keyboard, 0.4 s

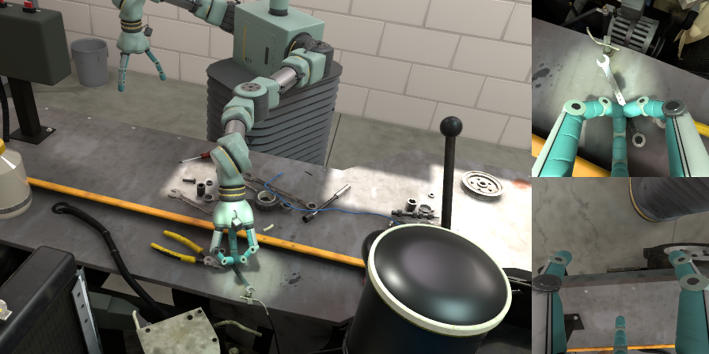R -348 675 1376, 0 100 0, 65 0 -76, 142, tips 0 -82 147, 71 41 147, -71 41 147. L -1 807 745, 10 89 -45, -80 -20 -57, 0, tips 0 12 131, 6 0 130, -5 -4 131. Camera 796, 5 60 80, 100 -9 0

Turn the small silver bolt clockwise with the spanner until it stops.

L> a6 r1 w3 k1 e9 l1 x1 thumb 0 -2 2 index 1 -1 3 middle -1 -1 3
